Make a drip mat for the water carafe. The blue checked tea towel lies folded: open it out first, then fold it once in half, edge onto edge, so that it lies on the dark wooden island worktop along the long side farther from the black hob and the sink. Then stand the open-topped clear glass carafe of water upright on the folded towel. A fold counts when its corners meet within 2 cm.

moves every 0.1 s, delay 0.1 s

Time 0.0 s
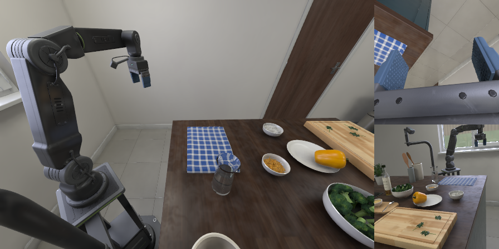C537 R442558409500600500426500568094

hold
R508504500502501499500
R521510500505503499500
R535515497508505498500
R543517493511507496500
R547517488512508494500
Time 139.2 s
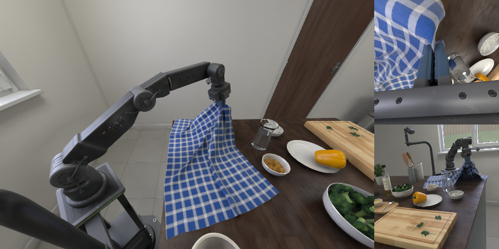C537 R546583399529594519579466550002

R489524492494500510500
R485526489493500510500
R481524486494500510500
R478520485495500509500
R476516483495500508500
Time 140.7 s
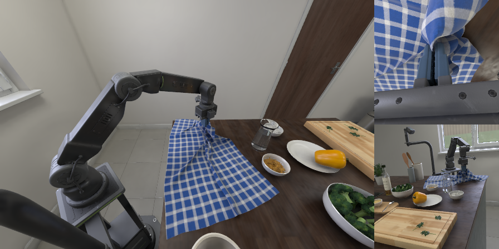C537 R524603383500600501584500554002

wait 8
R493499495
R485499488
R478498483
R474498481
R473499480
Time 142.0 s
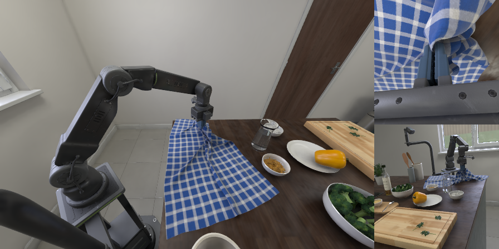C537 R516603377501600501584499554002

R473501479
R473503478
R474505478
R475508479
R475509479
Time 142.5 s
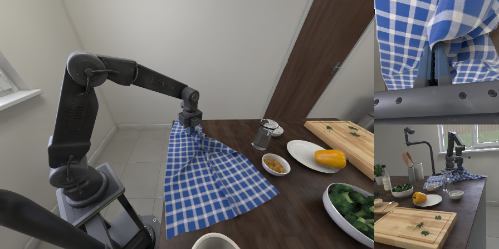C537 R502605366501600501584499554002

R476509480
R479508481
R484507485
R488505490
R493503495
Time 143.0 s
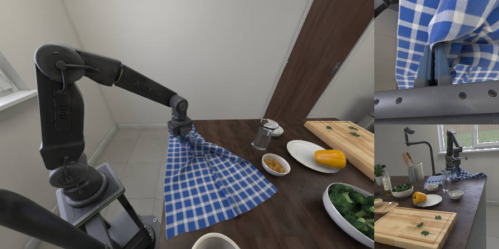C537 R492609357500600501585499553002

R498500498499500500500
hold
R500500500
hold
R500501499500499500500
R502501494500493500500
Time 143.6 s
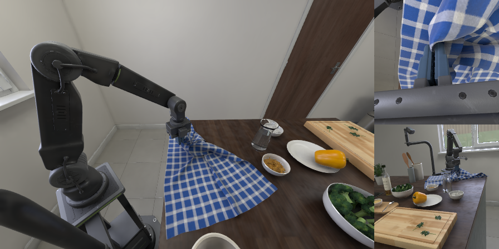C537 R492609357501600500584500554002

R504502489500486501500
R505502486500483501500
R505503486500482500500
R504503486500482500500
R505503485500482500500
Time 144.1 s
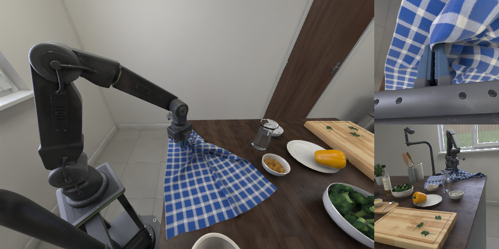C537 R494610351500600500568500574002

R505503485500482500500
R505503485499482500500
R505503486499482500500
R505503486500482500500
R504503487500483500500
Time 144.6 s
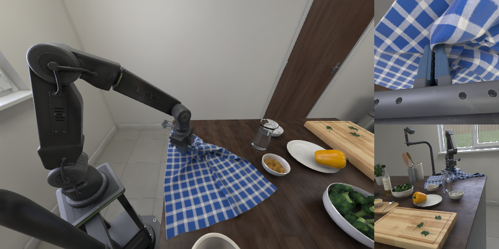C537 R497612343500600500541500591002

R503502489500486500500
hold
R501500498500498500500
hold
R500500500
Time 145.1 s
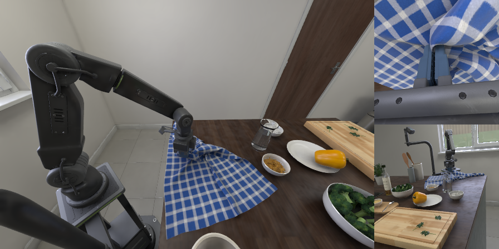C537 R498613339500600500526500597002

hold
R499501500
R499507500
R499512500
R499513500
R499511500500500500534
hold
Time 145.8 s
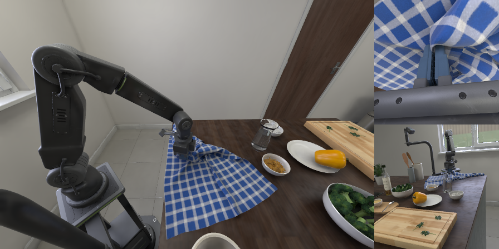C537 R497617339500600500526500597002

hold
R500500500
hold
hold
hold
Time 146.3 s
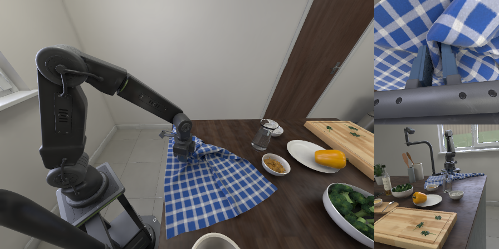C537 R497618339500600500526500597030

hold
R500498500
R500492500
R501484501500500500508
R502477502500502500500
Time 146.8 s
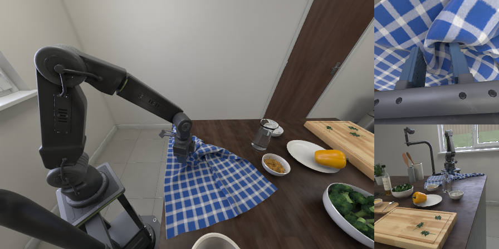C537 R497616339500600500526500597036

R503474504500506500500
R506473509500512500500
R508475513500519500500
R509479515500526500500
R510484517500531500500
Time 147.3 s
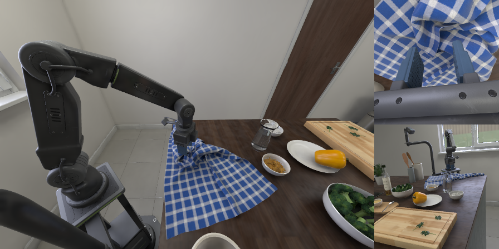C537 R500603343500600500546500589044

R511487519500533500500
R511488519500532500500
R509489517500528500500
R507492513500522500500
R504496507500513500500
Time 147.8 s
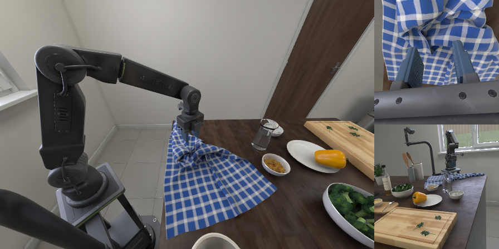C537 R505596353500600500585500552044

hold
hold
R500501499500499499482
R498509494500495499500
R496518488500491500500
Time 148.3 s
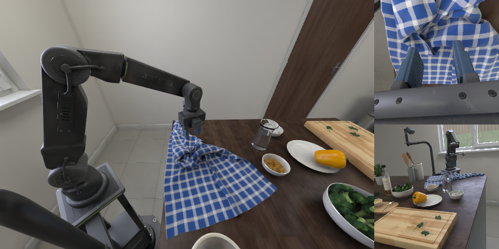C537 R505597353501600500588500548044

R494527482500487500500
R493531480500485500500
R493529480500485500500
R494524483500487500500
R496519487500491500500
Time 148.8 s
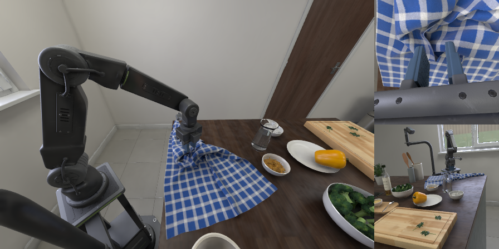C537 R502610344500600500575500566026

R497514491500494500500
R498507495500496500500
hold
hold
hold
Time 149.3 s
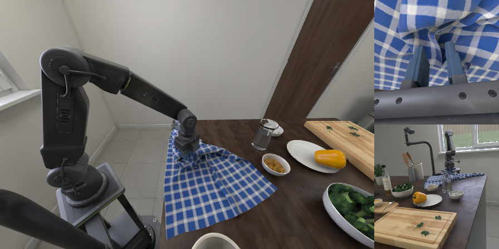C537 R501615341500600500569500572026

hold
R500507500
R500515500
R500519501
R500519501
R499515500
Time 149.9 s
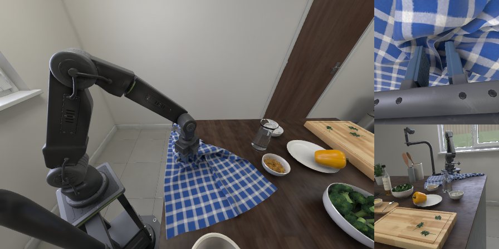C537 R501621341500600500569500572026

R499511500
R500505500
R500502500
hold
R500500500500500500490
R500500500500500500490
R500500500500500500490
hold
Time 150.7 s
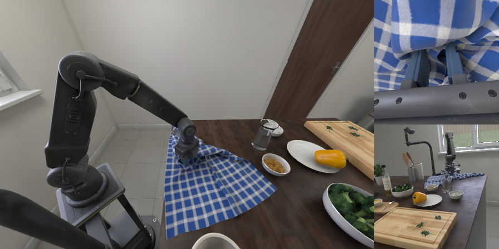C537 R501624341500600500569500572026

hold
R500500500500500500491
R500500500500500500492
R500500500500500500492
R500500500500500500492
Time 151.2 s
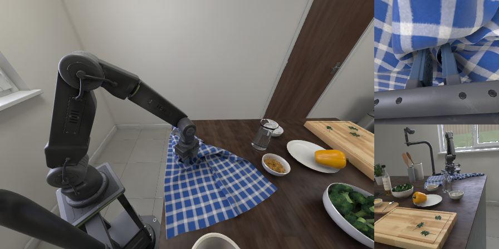C537 R501624341500600500569500572011

R500500500500500500494
hold
hold
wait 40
R500497500
R500490500
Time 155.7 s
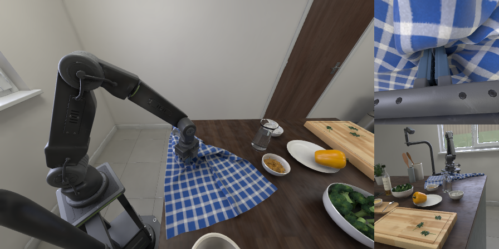C537 R501624341500600500569500572003

R500483500
R501477500
R500476500
R500478500
R500485500
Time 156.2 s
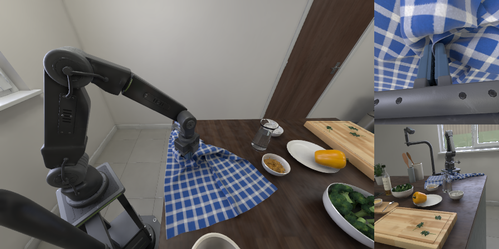C537 R501614341501600500569500572002

R500493500
hold
hold
hold
R501499501500501500500
R505495506500503500500
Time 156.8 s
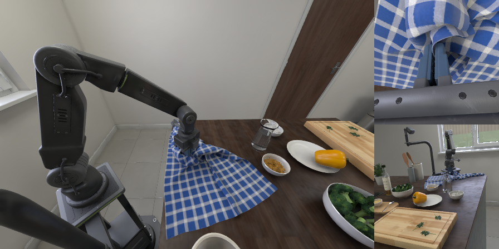C537 R501611341500600500569500572002

R510491512500505500500
R516486519500508500500
R520482523500510500500
R522480525500511500500
R523481526500511500500
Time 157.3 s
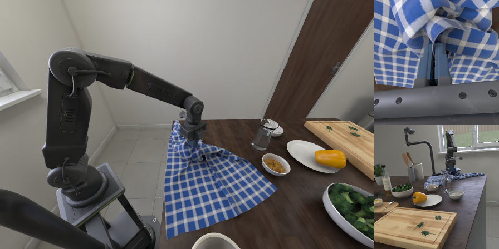C537 R510603351500600500579500561002

R523483527500511500500
R524484528501511500500
R525487529502511498500
R525489530504512496500
R525492531505512495500
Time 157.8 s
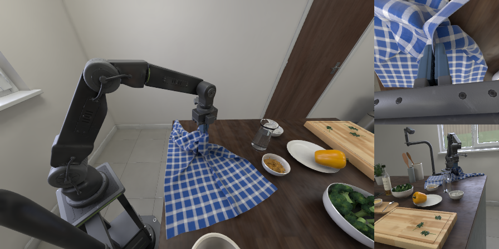C537 R522596366503600502590497543002

R526494531505512495500
R526495531505511495500
R526496531505511495500
R526496531505511495500
R526496530504511495500
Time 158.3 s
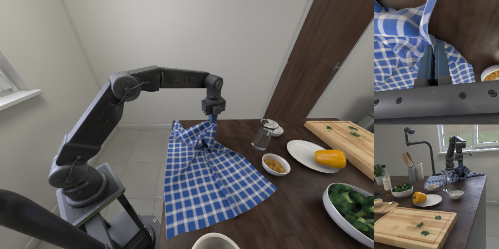C537 R536593383512599509596486523002

R523496527504510495500
R520497523504508496500
R516497518503506497500
R511498513502505497500
R506499507
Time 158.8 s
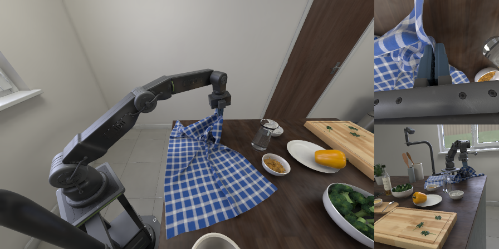C537 R545591394520597512597479508002

hold
R500500500
hold
hold
hold
